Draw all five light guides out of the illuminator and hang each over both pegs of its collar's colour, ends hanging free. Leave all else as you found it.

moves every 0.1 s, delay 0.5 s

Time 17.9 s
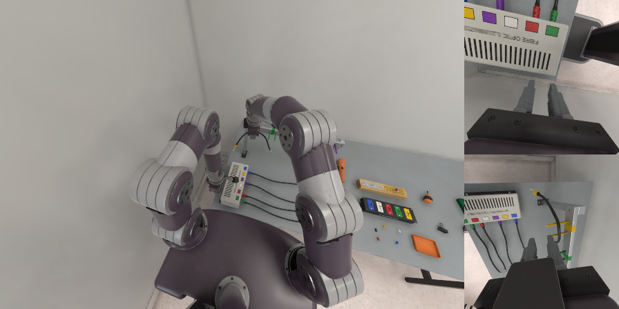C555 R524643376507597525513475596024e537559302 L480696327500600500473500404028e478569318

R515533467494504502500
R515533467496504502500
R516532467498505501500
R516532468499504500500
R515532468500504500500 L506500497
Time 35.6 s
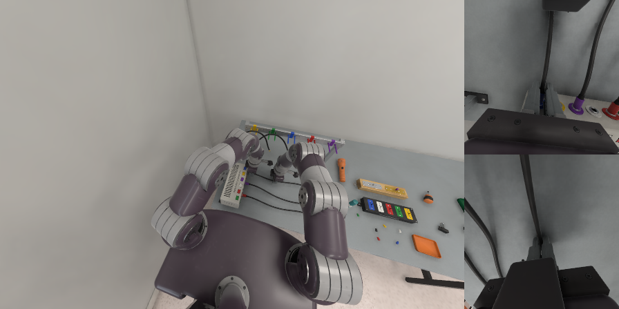C555 R566726356500600500514500599007e562608322 L528717363500600500473500404013e505602330

R509499497 L507520498
R505499498 L504519499
L502512499
hold
R499499499
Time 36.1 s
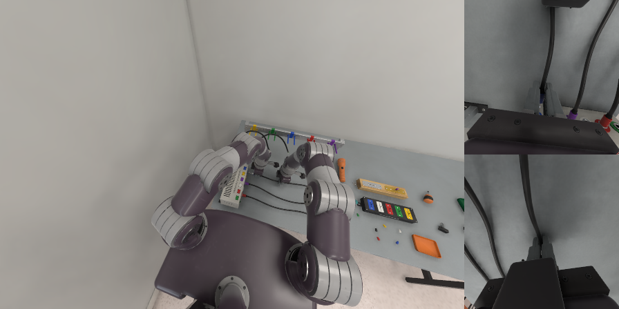C555 R574724353500600500514500599007e568606321 L536718360499600500473500404013e510605328

hold
hold
L499499499500500500515
hold
hold
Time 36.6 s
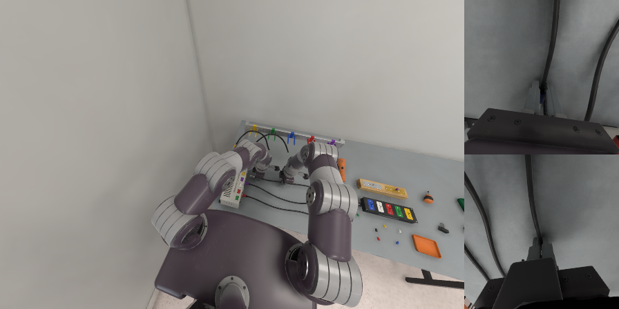C555 R578724352500600500514500599007e570606320 L539726360500600500473500404013e511613327

hold
R499494499 L499494499
R499482499 L500483499
R499468500 L500470499
R500456500 L499459499
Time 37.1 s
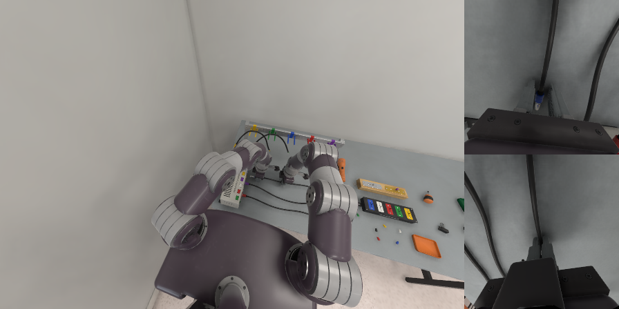C555 R578724352500600500514500599007e570606320 L539726360500600500473500404028e511613327

R500450499 L497452498
R499447500 L493450496
R499447500 L485456490
R500447500 L473467483
R500447500500500500500 L464479477
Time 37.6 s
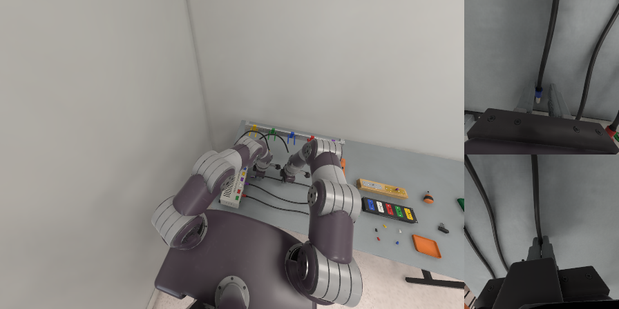C555 R578717352500600501514499599007e570599319 L539719360500600500473500404028e511607327

R499447501502501499500 L459490473
R497448503503501499500 L456498472
R496448504504500499500 L456501472
R494449507506500498500 L457502472
R491450513507502498500 L457502472
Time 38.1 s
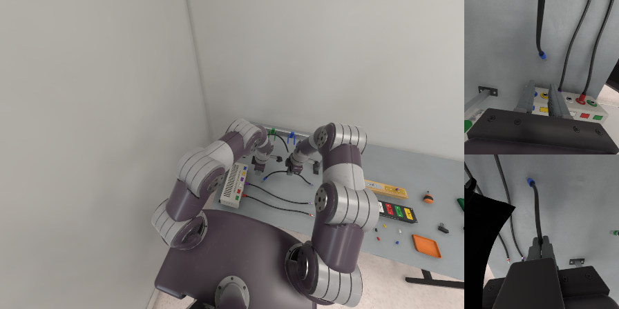C555 R578689352500600501514499599007e568576312 L533696356500600501473501404028e505584322

R487456516507503498500 L460502475
R485469517507503498500 L469501480
R488481516507502499500 L480501486
R494492509 L491500494
L498500498
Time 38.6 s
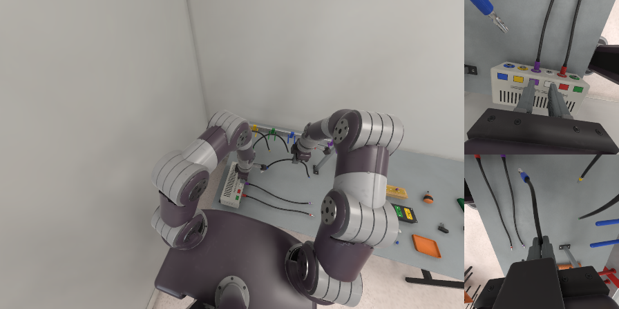C555 R576662354502600509515491598007e565557300 L511694341501600500473501404028e495573318

hold
hold
L499499499
hold
R499499498 L499499499
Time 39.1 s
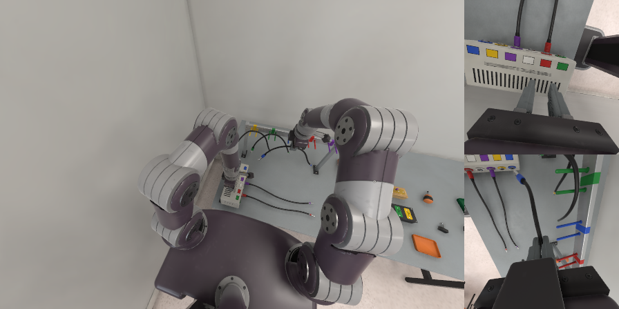C555 R571647362506598520518480596007e560551296 L498695332500600500473500404028e489570317

L499499499
hold
hold
hold
R500499500
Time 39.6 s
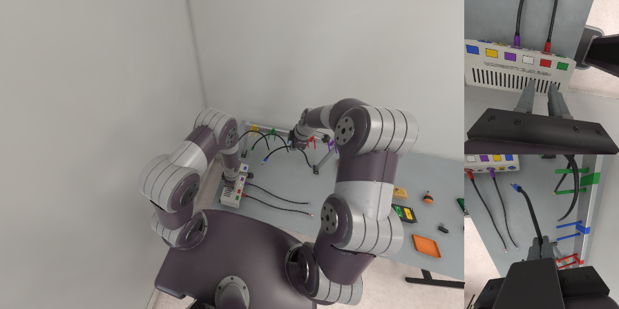C555 R571647362505598520518480596007e560551296 L497695332500600500473500404028e489570317

R502499508
R504500517
R506501523
R507501527
R507502525
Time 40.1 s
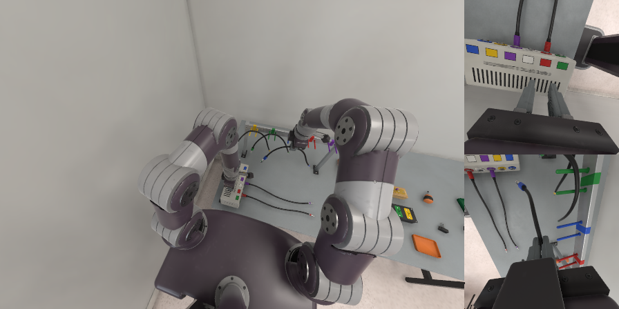C555 R570647362505598520518480596007e560551295 L497695332500600500473500404028e488570317

R506503522
R504504515
R502505508
R501503502
hold
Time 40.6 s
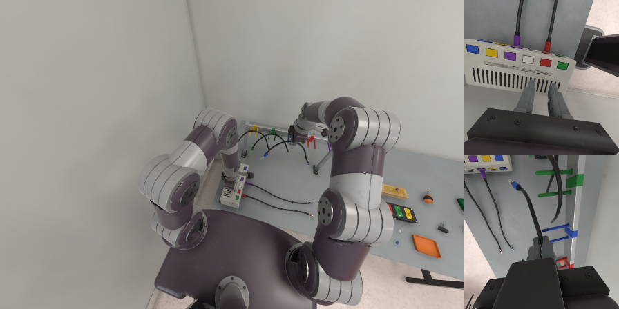C555 R573648372505598519518480596007e561557302 L497695332500600500473500404028e488570317

hold
hold
hold
R499499499500500500517
hold
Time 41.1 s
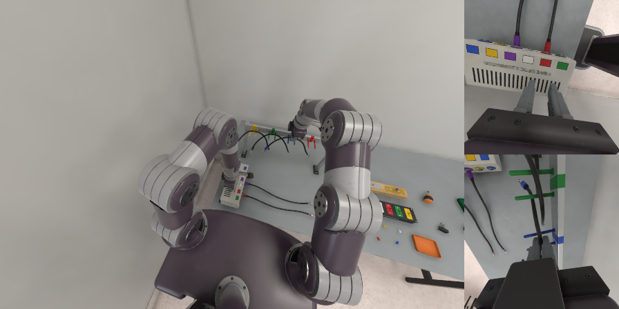C555 R575651379505598520518480596007e563563307 L497695332500600500473500404028e488570316

R500499499
hold
hold
R499494496
R498484492499500500500
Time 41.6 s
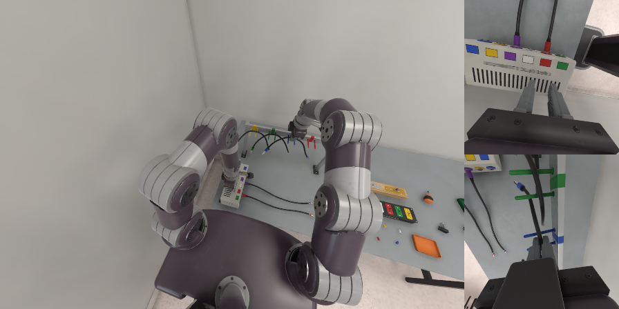C555 R575651380505598520518480596010e563563307 L497695332500600500473500404028e488570316

R495479482497500501500
R492484469495500501500
R489492459494500502500
R487500454492500502500
R486512455491501502500
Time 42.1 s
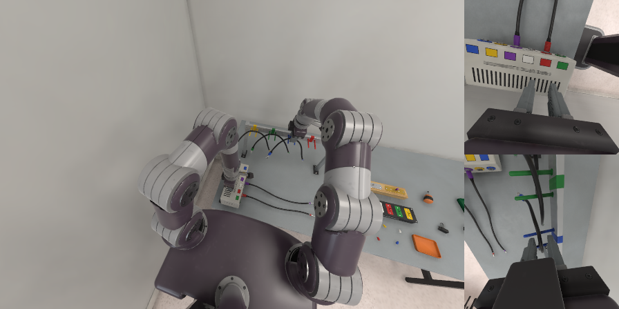C555 R575649379505598520518480596024e563563307 L497695332500600500473500404028e488570316

R487523459491502503500
R488531464493502503500
R489537469495502502500
R490540471497503501500
R491541473498503500500e498510512 Le500500499
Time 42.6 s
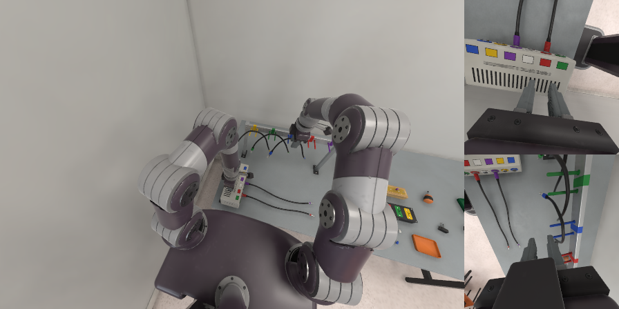C555 R571643365503599513519486597024e560552297 L497695332500600500473500404028e488570317

R491540474499503500500
R490541474500503500500
R490541474500503500500
R491540475501502500500
R491540474501502500500 L508500497
